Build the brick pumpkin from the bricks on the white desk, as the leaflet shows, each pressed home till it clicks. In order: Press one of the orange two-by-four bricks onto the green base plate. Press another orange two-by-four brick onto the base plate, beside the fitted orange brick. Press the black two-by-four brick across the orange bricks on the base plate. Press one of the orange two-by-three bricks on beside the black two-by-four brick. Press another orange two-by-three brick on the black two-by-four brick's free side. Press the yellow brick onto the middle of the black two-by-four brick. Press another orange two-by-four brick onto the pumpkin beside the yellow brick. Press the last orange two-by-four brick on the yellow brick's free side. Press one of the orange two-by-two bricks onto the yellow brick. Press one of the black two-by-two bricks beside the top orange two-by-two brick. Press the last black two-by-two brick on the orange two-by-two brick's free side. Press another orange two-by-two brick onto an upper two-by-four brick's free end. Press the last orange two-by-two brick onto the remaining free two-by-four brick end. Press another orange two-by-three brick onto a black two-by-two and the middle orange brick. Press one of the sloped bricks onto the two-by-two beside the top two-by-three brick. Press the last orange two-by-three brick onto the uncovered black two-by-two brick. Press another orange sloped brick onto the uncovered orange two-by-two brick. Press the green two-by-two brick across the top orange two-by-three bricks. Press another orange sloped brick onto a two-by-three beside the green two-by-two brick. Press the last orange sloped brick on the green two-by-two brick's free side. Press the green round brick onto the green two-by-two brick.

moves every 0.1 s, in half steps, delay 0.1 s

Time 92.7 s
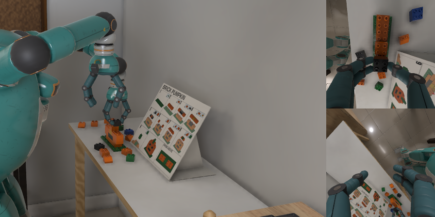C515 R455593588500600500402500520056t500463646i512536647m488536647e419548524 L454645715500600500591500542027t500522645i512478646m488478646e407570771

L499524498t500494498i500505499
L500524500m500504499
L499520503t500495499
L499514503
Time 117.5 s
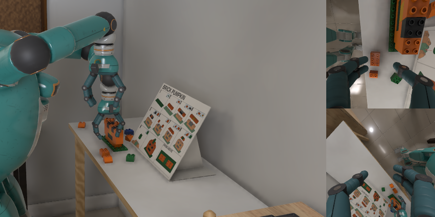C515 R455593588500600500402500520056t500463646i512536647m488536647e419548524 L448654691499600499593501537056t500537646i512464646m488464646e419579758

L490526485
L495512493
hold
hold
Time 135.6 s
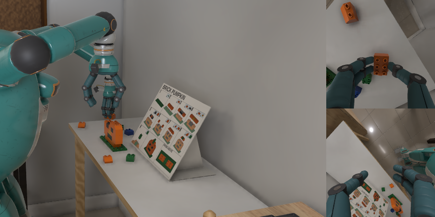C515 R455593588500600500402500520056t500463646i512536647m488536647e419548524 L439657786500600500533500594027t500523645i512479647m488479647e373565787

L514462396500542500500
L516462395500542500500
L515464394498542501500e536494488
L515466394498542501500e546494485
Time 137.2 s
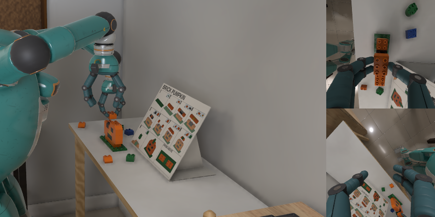C515 R455593588500600500402500520056t500463646i512536647m488536647e419548524 L447640728499600500591501542027t500523645i512479647m488479647e395564778

L499524503t500495499
L500526500i500504499
L501520497t500496499i500503499m500503499
L501514497t500497499m500502499
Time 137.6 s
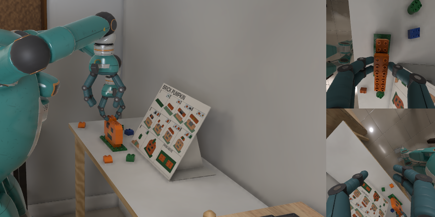C515 R455593588500600500402500520056t500463646i512536647m488536647e419548524 L447645728499600499591501541028t500524645i512479647m488479647e395567778

L500510500i500502499
L500508500
Lt500496499i500503499
Lt500494498i500505499m500504499
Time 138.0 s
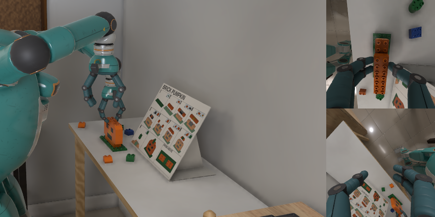C515 R455593588500600500402500520056t500463646i512536647m488536647e419548524 L447646728499600499591501541028t500524645i512478646m488478646e396568778

Lt500493498i500506499m500505499
Lt500492498
Lt500494499i500505499m500504499
L500500500t500498500i500501500m500501500
L500496500t500501500i500499500m500499500
L500480500503500497500t500502500i500498500m500498500
L500464500504500494500t500502500i500498500m500497500
L500470500502500495500m500498500
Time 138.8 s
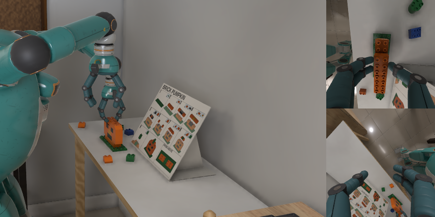C515 R455593588500600500402500520056t500463646i512536647m488536647e419548524 L447645728500600500591500541031t500525645i512477647m488477646e395567778

Li500498500m500498500
Lt500501500i500498500
Lm500499500
Lt500496500i500505500m500504500
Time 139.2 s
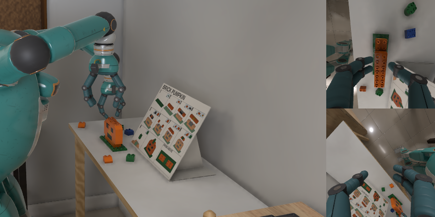C515 R455593588500600500402500520056t500463646i512536647m488536647e419548524 L447641728502600501591498541034t500526645i512475647m488475646e394565779

hold
L500502500t500495500i500505500m500505500
L500504500t500495500i500505500m500505500
L500508500t500495500i500504500m500505500
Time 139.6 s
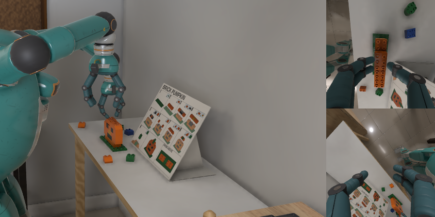C515 R455593588500600500402500520056t500463646i512536647m488536647e419548524 L447641728502600501591498541026t500522645i512479647m488478646e395565779

L500512500t500497499i500503499m500502499e504498499
L500518500t500490497i500508498m500507498
L500524500t500497499i500503499m500502499
L500532500499500503500t500496499i500505499m500504499
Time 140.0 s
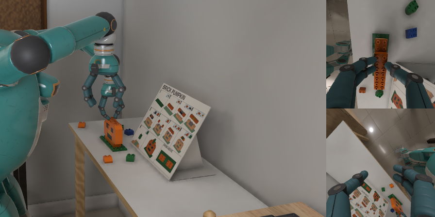C515 R455593588500600500402500520056t500463646i512536647m488536647e419548524 L447643728502600501591498541017t500517645i512483646m488482646e395565778

L503530503493500515500t500498500
L503528503488498526500t500496499
L503526503492500518500m500503500
L500524500497500508500t500494499m500504500
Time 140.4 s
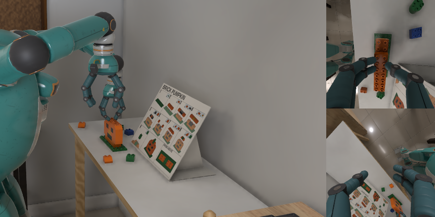C515 R455593588500600500402500520056t500463646i512536647m488536647e419548524 L448645728493600497591508542018t500518645i512482646m488482645e398567777

Li500507499m500506499
Lt500494499
L496522500t500496499i500506499m500505499
L496510500t500499500i500502500m500502500
L496498500t500501500i500499500m500499500
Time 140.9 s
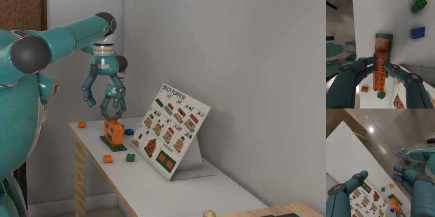C515 R455593588500600500402500520056t500463646i512536647m488536647e419548524 L448645728490599495590511541018t500516644i512481646m488481646e398568777

L494492502t500502500i500498500m500498500
L491488505500502500500t500503500i500496500m500496500
L484484519499506498500t500505500i500495500m500495500
L471486535501510497500t500514501i500488500m500487500
